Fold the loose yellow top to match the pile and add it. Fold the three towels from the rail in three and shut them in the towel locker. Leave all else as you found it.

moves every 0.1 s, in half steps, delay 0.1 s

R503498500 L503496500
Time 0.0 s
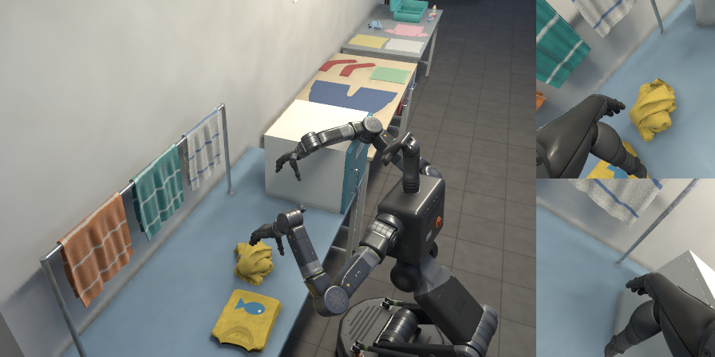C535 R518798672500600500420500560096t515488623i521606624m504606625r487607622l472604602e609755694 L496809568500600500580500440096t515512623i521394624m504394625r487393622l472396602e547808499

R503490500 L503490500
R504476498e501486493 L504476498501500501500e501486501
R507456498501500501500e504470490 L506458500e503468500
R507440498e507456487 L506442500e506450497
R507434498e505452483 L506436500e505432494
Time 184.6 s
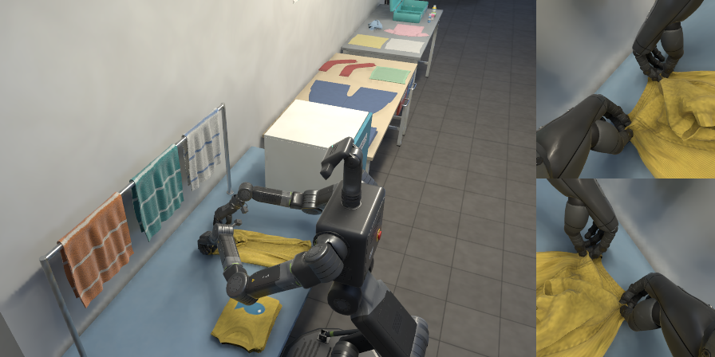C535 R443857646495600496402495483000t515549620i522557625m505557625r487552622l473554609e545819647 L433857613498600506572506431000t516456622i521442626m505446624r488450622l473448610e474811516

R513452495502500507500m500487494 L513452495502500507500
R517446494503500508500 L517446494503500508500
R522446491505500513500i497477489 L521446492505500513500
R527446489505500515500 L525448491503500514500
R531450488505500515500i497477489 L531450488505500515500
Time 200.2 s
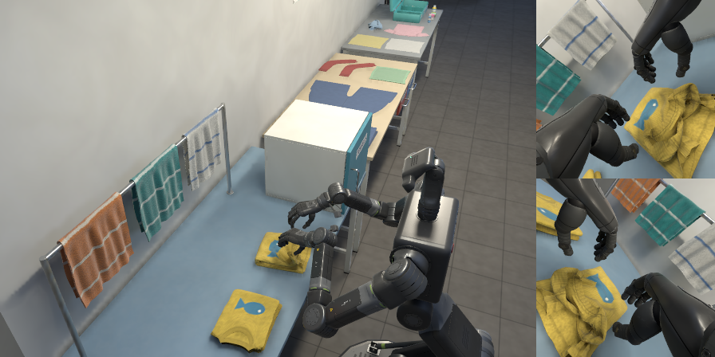C535 R527830621469595504406470481041t515519624i521575626m504575625r488576622l472577609e632827634 L518830587472595515567530432042t515481624i521425625m504425625r487424622l473422610e538819489

R494496500498500493500
L499498499500500497500
hold
hold
hold
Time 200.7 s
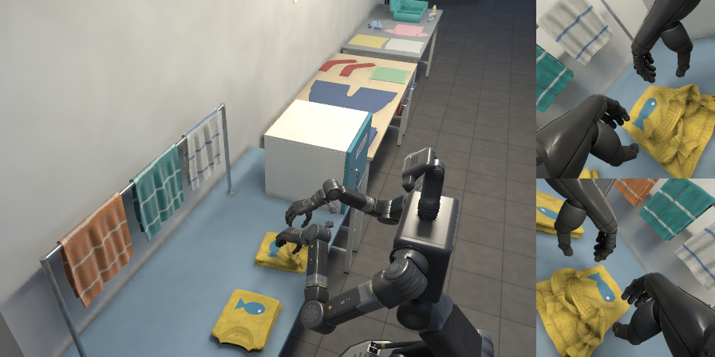C535 R526830621475597502405476482041t515519624i521575626m504575625r488576622l472577609e628826635 L516830588478597513568525431042t515481624i521425625m504425625r487424622l473422610e537818491

hold
R503498497 L503496497
hold
R503498497
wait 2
R504498498500502497500t500498500i500502500m500502500r500502500l500502500 L501498499497500497500t500502500i500499500m500498500r500498500l500499500
R506498500500502494500 L501498499497500494500t500503500i500497500m500497500r500497500l500498500
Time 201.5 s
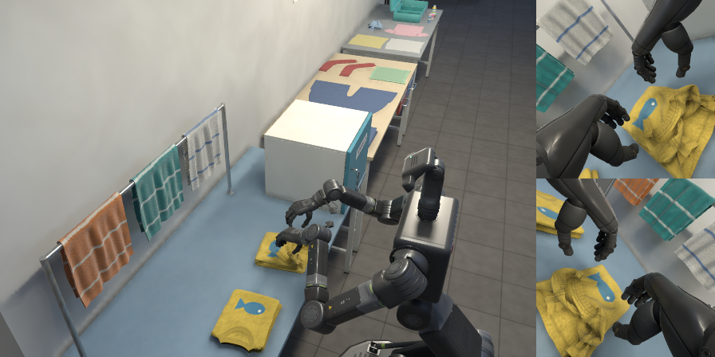C535 R526830621475597502405476482042t515519624i521575626m504575625r488576622l472578609e628826635 L516830588478597513568525431042t515481624i521425625m504425625r487424622l473422610e537818491

R507498501497502492500t500496500i500504500m500504500r500504500l500504500 L500498500497500492500t500504500i500496500m500496500r500496500l500496500
R507500501497504489500t500498500i500502500m500502500r500502500l500502500 L500500500497502489500t500502500i500498500m500498500r500498500l500498500
R509502503497504486500t500494500i500506500m500506500r500506500l500506500 L499502501495502487500t500506500i500495500m500495500r500495500l500495499
R507504501497504486500t500498500i500502500m500502500r500502500l500502500 L499506501494502486500t500502500i500498500m500498500r500498500l500498499
R507506501495504485500t500493500i500506500m500506500r500506500l500506500 L499508501492502485500t500507500i500493500m500493500r500493500l500493500
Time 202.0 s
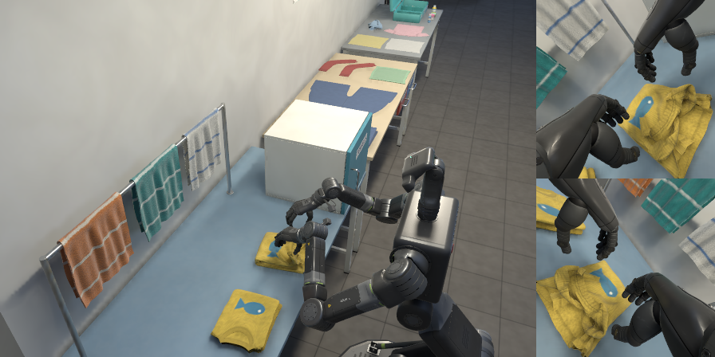C535 R528831622484599500402484485053t515513624i521581626m504581625r488581622l472584609e626825636 L516831588486599509569516430053t515487624i521419625m504419625r487419622l473417609e537817492

R507508501497506483500t500498500i500501500m500502500r500502500l500501500 L500508500492502485500t500502500i500498500m500498500r500498500l500498500
R507508501497506483500t500493500i500506500m500507500r500507500l501503500 L500508500492502485500t500507500i500493500m500494500r500494500l501497500
R507510498497504486500t500498500i500502500m500502500r500502500l500501500 L500510500494502486500t500502500i500498500m500498500r500498500l500500499
R504512498497504489500t500493500i500507500m500506500r500506500l500505499 L500512500495502487500t500507500i500493500m500493500r500493500l499492498
R506516497498502490500t500494500i500506500m500505500r500506500l500506498 L500516497497500489500t500506500
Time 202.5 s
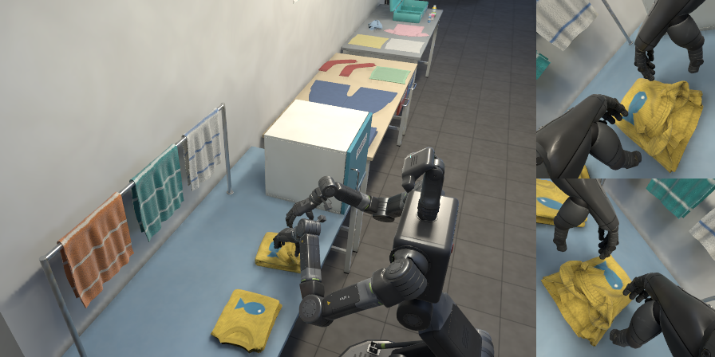C535 R530833622496600497401496489064t515507624i521586626m504587625r488587622l472588609e623823636 L516833589499600503569503428065t515493624i521413625m504413625r487413622l473414610e536815495

R503520497498502493500m500505500r500505500 L500522497l499493498
R503526497 L503528497r500498500
R503532497 L506532497
R506534497 L507532496
R510532495 L508532494
